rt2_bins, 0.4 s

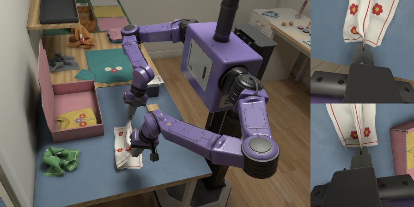R 421 -8 92, 30 12 -95, 95 -12 29, 2. L 449 201 92, 26 -23 -94, -95 12 -29, 2. Base. Camera 631 825 896, -28 -71 -64, -95 31 7

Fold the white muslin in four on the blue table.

0 110 130 100 126 120 128 247 110 130 100 127 120 128 248 128 128 128
